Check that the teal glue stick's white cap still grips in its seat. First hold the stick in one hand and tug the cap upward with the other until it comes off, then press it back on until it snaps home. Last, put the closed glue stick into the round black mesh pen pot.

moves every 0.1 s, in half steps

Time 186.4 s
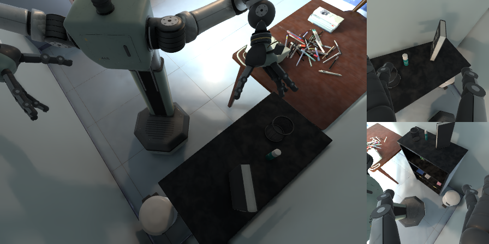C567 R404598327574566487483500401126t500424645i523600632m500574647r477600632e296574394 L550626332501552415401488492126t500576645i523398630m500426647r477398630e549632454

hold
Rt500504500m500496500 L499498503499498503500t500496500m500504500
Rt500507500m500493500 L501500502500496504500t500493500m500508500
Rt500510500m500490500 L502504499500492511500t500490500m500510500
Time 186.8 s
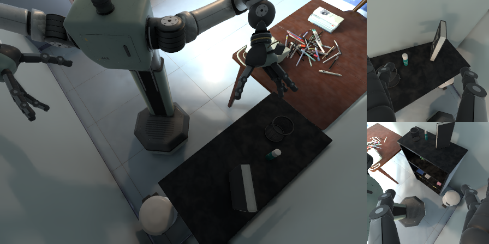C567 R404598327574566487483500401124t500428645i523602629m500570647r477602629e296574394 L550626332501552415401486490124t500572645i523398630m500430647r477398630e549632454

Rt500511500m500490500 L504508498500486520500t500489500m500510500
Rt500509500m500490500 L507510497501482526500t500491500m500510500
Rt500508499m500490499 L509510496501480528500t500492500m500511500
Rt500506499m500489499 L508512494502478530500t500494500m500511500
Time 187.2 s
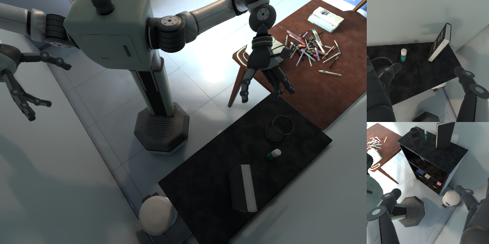C567 R404598327574566487483500401100t500439645i523602629m500557647r477602629e296574394 L552629331502553415407469478100t500561646i523398630m500443647r477398630e550633453

Rt500506500m500489500 L507512495502478530500t500494499m500511500
Rt500507500m500489500 L507512497502478530500t500494499m500511500
Rt500508500m500489500 L509512496502478530500t500493499m500511500
Rt500509500m500489500 L509512496501478528500t500492500m500512500e508504488
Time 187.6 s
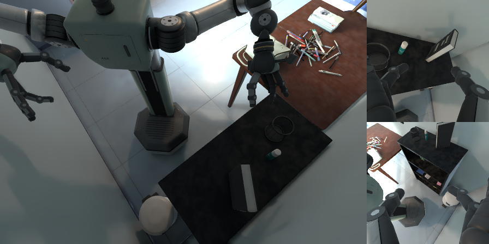C567 R404598327574566487483500401080t500446645i523602629m500544646r477602629e296574394 L554632329504556417422449463080t500554645i523398630m500456647r477398630e551632451

Rt500509500m500488500 L507512497499478529500t500491500m500512500
Rt500509500m500495500 L507512497499478529500t500491500m500505500
Rt500509500m500495500 L509512496502478530500t500491500m500505500
Rt500509500m500496500 L508512494501478528500t500491500m500504500
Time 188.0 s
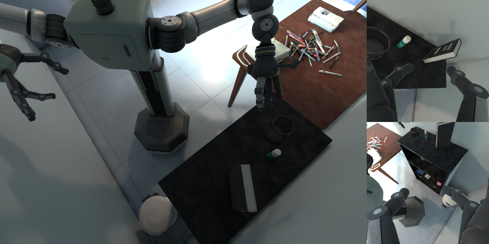C567 R404598327574566487483500401062t500456645i523602629m500535646r477602629e296574394 L556635328505557418442435451062t500545645i523398630m500466647r477398630e552633449

Rt500509500 L508512494499476529500t500491500
Rt500509500 L507512497499476529500t500490500
Rt500506499i500500501m500489498r500500501 L507510497501476528500t500494499i500501500m500512497r500501500
Rt500501500m500499500 L509512496501478528500t500499500i500500499m500500499r500500499
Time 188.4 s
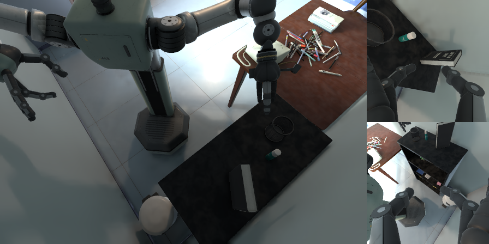C567 R404598327574566487483500401047t500465645i523603629m500529646r477603629e296574394 L559638326507559419468425442046t500535645i523398630m500471646r477398630e553632448

Rt500502500 L509512496499478529500t500498500i500499499m500498500r500499499e506508489
Rt500502500m500505501 L507512497499476527500t500498500
L507512495499476527500
L507512495499476527500
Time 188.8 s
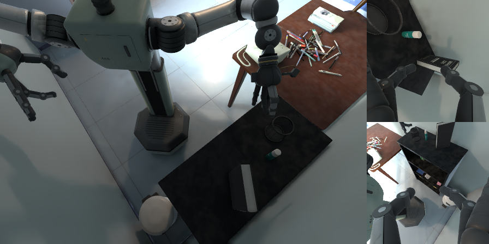C567 R404598327574566487483500401047t500466645i523602630m500530647r477602630e296574394 L561642324508560421495421439046t500534645i523397629m500470646r477397629e554634446

L509510496499476529500
Ri500500499r500500499 L509512496499476529500
L508512494499476527500
Ri500501499r500501499 L508512494499474527500
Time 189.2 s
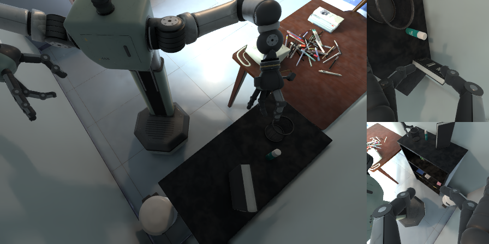C567 R404598327574566487483500401046t500467645i523601630m500531647r477601630e296574394 L563645323509562422524422442046t500533645i523397629m500469646r477397629e555633445

L507512497499474527500
L507512497499476527500
L507510495499476527500e508504483
L508512494499476527500
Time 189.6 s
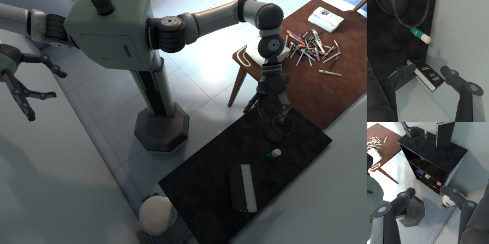C567 R404598327574566487483500401046t500467645i523603629m500531647r477603629e296574394 L565648321511563423550430449046t500533645i523397629m500469646r477397629e556634442

L509512496499474527500
L509512496499474527500
L507512495498474525500
L507512495498474525500
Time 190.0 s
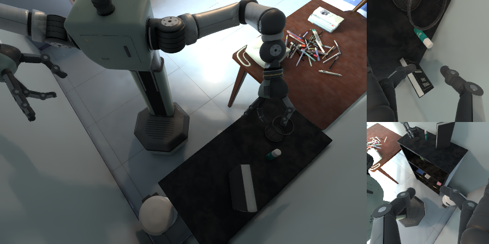C567 R404598327574566487483500401046t500467645i523603629m500531647r477603629e296574394 L568651319512565425572442462046t500533645i523397629m500469646r477397629e556634441

L507512497498474525500
L509512496498474525500
L508512494497474528500
L508514492497474528500e505506487
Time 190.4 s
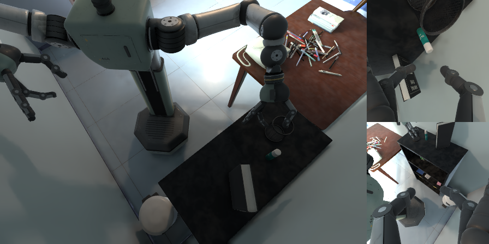C567 R404598327574566487483500401046t500467645i523603629m500531647r477603629e296574394 L570655318514566427588458479046t500533645i523397629m500469646r477397629e557634439

L506514489498476525500e506504484
L506518484497474523500e507502477
L505520481497474523500
L503522477496474526500
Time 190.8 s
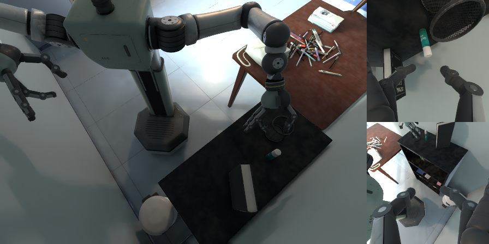C567 R404598327574566487483500401046t500467645i523603629m500531647r477603629e296574394 L572659314515568428597476498046t500533645i523397629m500469646r477397629e559635435

L505524476496472526500
L506522478497474523500
L504520479496476521500
L502516484498482516500
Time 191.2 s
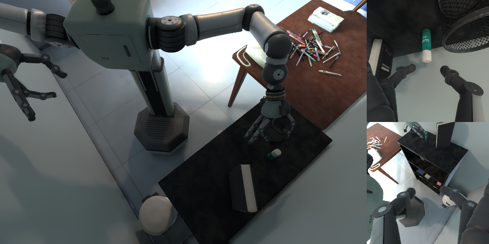C567 R404598327574566487483500401046t500467645i523603629m500531647r477603629e296574394 L574665308517569430598495518046t500533645i523397629m500469646r477397629e560634430

L499510492499488512500
L499504498
hold
L499496503
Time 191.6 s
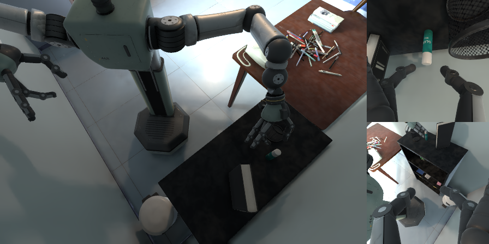C567 R404598327574566487483500401046t500467645i523603629m500531647r477603629e296574394 L574666307517570430597500523046t500533645i523397629m500469646r477397629e561634429

L498496501500500500500
hold
hold
L497498503
hold
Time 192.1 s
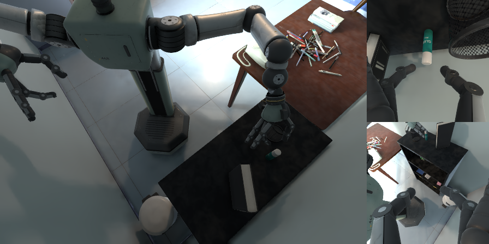C567 R404598327574566487483500401046t500467645i523603629m500531647r477603629e296574394 L574666306516570430597500523046t500533645i523397629m500469646r477397629e561634428

R496498506 L496496506
L496494506
hold
hold
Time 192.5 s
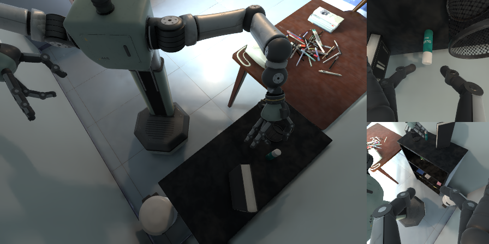C567 R404598327574566487483500401046t500467645i523603629m500531647r477603629e296574394 L573666307517570430597500523046t500533645i523397629m500469646r477397629e561634429

hold
L499506492
L499512483t500498500m500501500
L501516478t500499500
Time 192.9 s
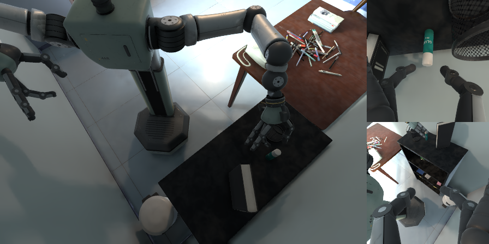C567 R404598327574566487483500401046t500467645i523603629m500531647r477603629e296574394 L574668304516570430597500523045t500533645i523397629m500470646r477397629e561634427

L501516478t500493499i500502502m500511498r500502502
L504514479t500499500i500501500m500501500r500501500
L502514479t500496500m500502500
L503514481t500496500m500503501e504504479
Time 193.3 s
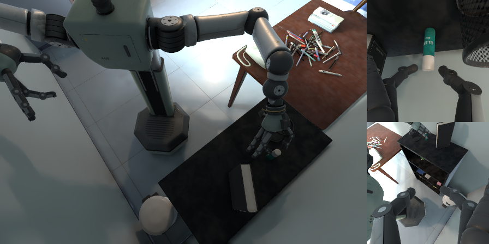C567 R404598327574566487483500401046t500467645i523603629m500531647r477603629e296574394 L575672299516570430597500523038t500529645i523401632m500474646r477401632e562633423

L502512484i500497498m500504500r500497498
R497498503 Lt500496500m500504500
L498498501t500496500m500504500
Lt500496500m500504500
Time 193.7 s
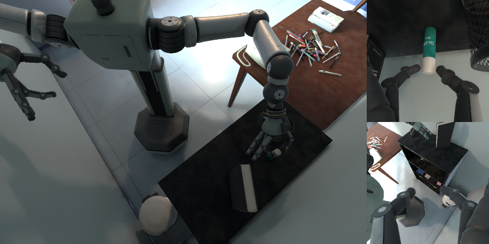C567 R404598327574566487483500401046t500467645i523603629m500531647r477603629e296574394 L575673297516570430597500523028t500525645i523398630m500479646r477398630e562633421

Lt500496500m500504500
Lt500496500m500504500
R499500503 L499496503t500496500m500504500
R504508498 L496486502500504500500t500494498i500501501m500509497r500501501
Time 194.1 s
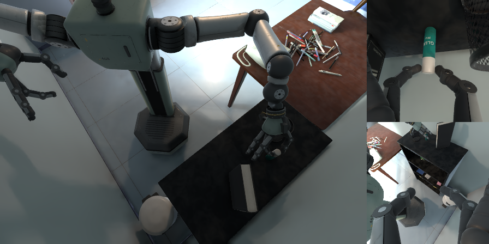C567 R404598327574566487483500401046t500467645i523603629m500531647r477603629e296574394 L575673297516570430597500523023t500522645i523398629m500481647r477398629e562633421

R515518494 L490474502500510500500t500485494i500506505m500524489r500506505
R530534484499498498500 L472468506500518500500t500477489m500535480
R544548476499496498500 L454472509500526500500t500477489i500506505m500532481r500506505
R555560467499496498500 L437482510500532500500t500482493i500506505m500525488r500506505
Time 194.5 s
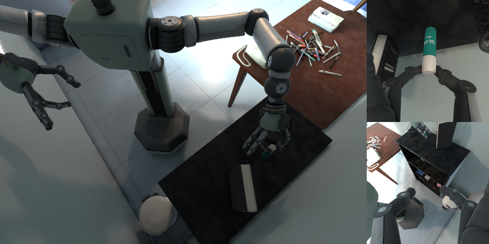C567 R412607323575566489485500401046t500467645i523603629m500531647r477603629e299574388 L568667298505570429600500507014t500518643i523404634m500487644r477404634e562633422

R561566464499496498500 L428492510500536500500t500489496i500506505m500516494r500506505
R563570464499496498500 L420496511500538500500t500491498i500507505m500513496r500507505e498506505
R563570464498496496500 L418496512498538501500t500490497i500506504m500516494e500510500
R563570466498496496500 L420496511498538501500t500491497i500503502m500514494
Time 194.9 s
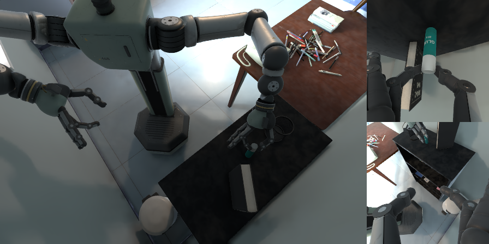C567 R427623314576564491488500401046t500467645i523603629m500531647r477603629e308574373 L550667300485569430598500479015t500518644i523411640m500485645r477411640e562634423

R563568466499496498500e555508432 L421498513500536500500t500488496i500503502m500518492r500504502
R563568464499496498500e559512435 L421498513500536500500t500489496i500503502m500516493r500504502
R561568464498498496500e559522435 L422498510501538502500t500491497m500514494r500504502
R563568464498498496500 L420498507501538502500r500505502
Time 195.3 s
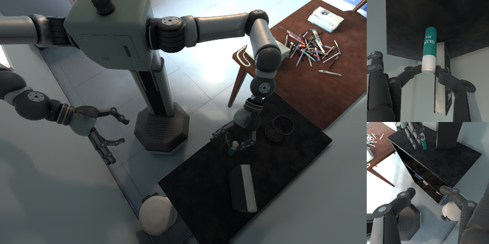C567 R441638306577563494491501400046t500467645i523603629m500531647r477603629e320577359 L533667302466569437588500453015t500518644i523414642m500485645r477415642e562634421

R563568464498496496500 L421496500500538500500r500505502
R563570464499496498500 L423498490500538500500r500505502
R561568464499496498500 L425498478500536500500r500504502
R562566466498496496500 L428498470500536500500
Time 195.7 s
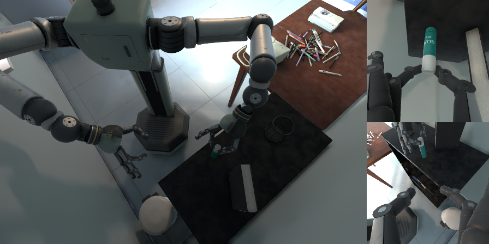C567 R456654298578562497495501400046t500467645i523603629m500531647r477603629e335585345 L516667299450570449572500430015t500518644i523414642m500485645r477421645e564631411

R562568466 L428496466500538500500
R563568466499496498500 L427496464500538500500
R561566464499496498500 L429496463498536501500
R556560469498496496500 L433496466498532501500
